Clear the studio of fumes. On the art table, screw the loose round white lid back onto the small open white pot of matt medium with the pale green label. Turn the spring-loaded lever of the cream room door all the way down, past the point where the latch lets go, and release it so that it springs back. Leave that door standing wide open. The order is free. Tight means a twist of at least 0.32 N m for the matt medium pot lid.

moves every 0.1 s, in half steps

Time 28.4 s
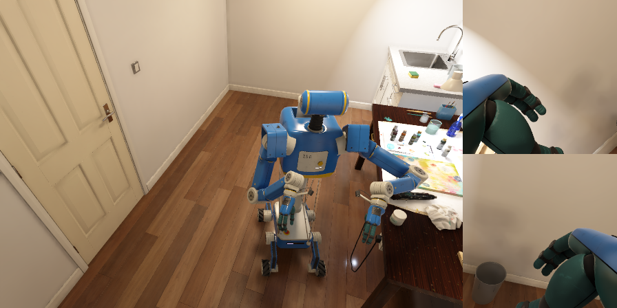C540 R559768436508591460433475430050t515514625i521579625m504580625e531794508 L633751408478588459541547578050t515485624i521421625m504420625e724743486

B500467421
B500465418
B500465417
B500465416
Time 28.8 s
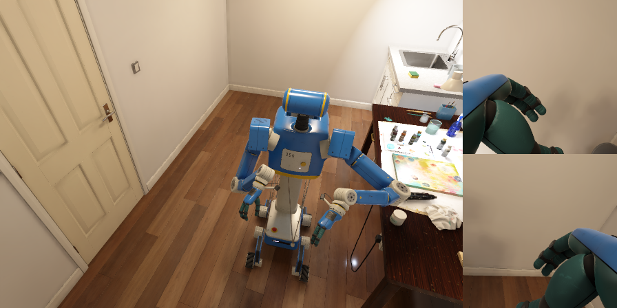C540 R515768453498591459418475449050t515514625i521579625m504580625e506794530 L581751407468588465559547565050t515485624i521421625m504420625e688743460

B499465416
B499465416
B500465416
B500465417
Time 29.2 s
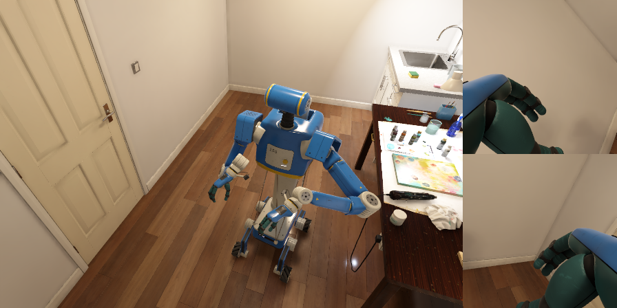C540 R477768482488591461407475472050t515514625i521579625m504580625e488794558 L529751421460588475574547548050t515485624i521421625m504420625e646743445

B500466419
B500467421
B500468424
B500469427
